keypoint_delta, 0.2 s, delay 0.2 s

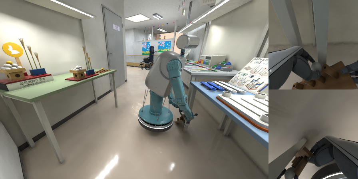R 616 806 976, 14 41 90, 0 91 -41, 7, tips 16 37 124, 22 60 125, 5 60 125. L 638 786 1075, 18 83 -53, -96 2 -28, 18, tips 15 -24 124, 15 -70 126, 7 -44 63. Base. Camera 1036, -1 37 93, 100 1 0

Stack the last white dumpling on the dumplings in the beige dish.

R500500500499505497500491503t503529486i498483493m500488495 L493486510515500505486501496t501490498i501510498m500500500
